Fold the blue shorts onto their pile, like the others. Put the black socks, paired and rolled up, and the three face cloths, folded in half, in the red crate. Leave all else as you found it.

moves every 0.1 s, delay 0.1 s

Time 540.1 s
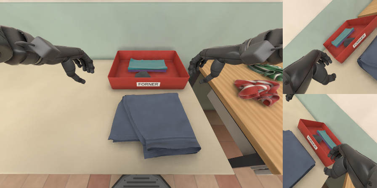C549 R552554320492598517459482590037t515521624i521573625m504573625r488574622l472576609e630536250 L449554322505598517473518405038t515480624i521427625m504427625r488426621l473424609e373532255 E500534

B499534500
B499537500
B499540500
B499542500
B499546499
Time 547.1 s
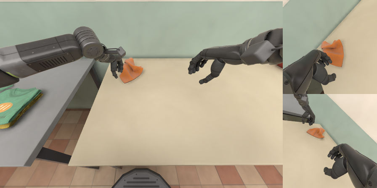C549 R552554320493598516459482590037t515521624i521573625m504573625r488574622l472576609e629536249 L472583362500600502473502404038t515480624i521427625m504427625r488426621l473424609e401536287 E500534

L514527522499501500500
L512521517499501500500
L506514509
hold
hold
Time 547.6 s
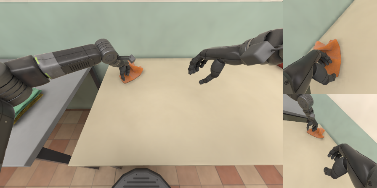C549 R552555320493598516459482590037t515521624i521573625m504573625r488574622l472576609e629536249 L476591368500600500472500404038t515480624i521427625m504427625r488426621l473424609e409540292 E500534

L499498499
hold
L499502500
L499506499
L499509499
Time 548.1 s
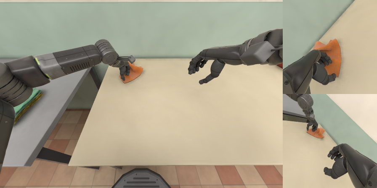C549 R552555320493598516459482590037t515521624i521573625m504573625r488574622l472576609e629536249 L476593368500600500472500404038t515480624i521427625m504427625r488426621l473424609e409541293 E500534

L499509499
L499507499
L499504499
L499502499
L499502499
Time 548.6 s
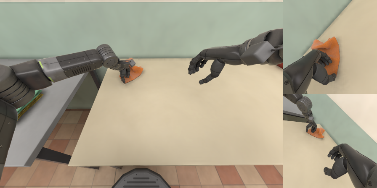C549 R552555320493598516459482590037t515521624i521573625m504573625r488574622l472576609e629536249 L476596368500600500472500404038t515480624i521427625m504427625r488426621l473424609e408543293 E500534

L499502499
hold
L499501499
hold
L499501499
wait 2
Lt500495500i500504500m500505500r500505500l500505500
L499502498
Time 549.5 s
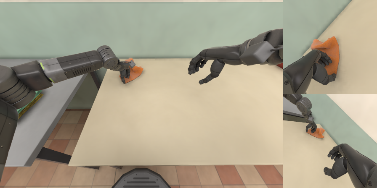C549 R552555320493598516459482590037t515521624i521573625m504573625r488574622l472576609e629536250 L476597368500600500472500404038t515480624i521427625m504427625r488426621l473424609e408543293 E500534

Lt500495500r500505500l500505500
Lt500496500i500504500m500505500r500505500l500505500
Lt500496500i500504500r500505500l500505500
Lm500504500r500505500l500505500
L499503499t500496500i500504500m500504500r500505500l500505500
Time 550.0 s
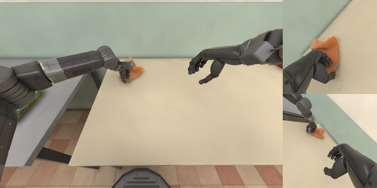C549 R552555320493598516459482590037t515521624i521573625m504573625r488574622l472576609e629536250 L476597368500600500472500404025t515474624i521433625m504435625r488435621l472433609e408543293 E500534

Lt500496500i500504500m500504500r500505500l500505500
Lt500496500m500504500r500505500l500505500
L499502498t500496500i500504500m500504500r500505500l500505500
Lt500496500i500504500m500504500r500505500l500505500
Lt500495500i500504500m500504500r500505500l500505500
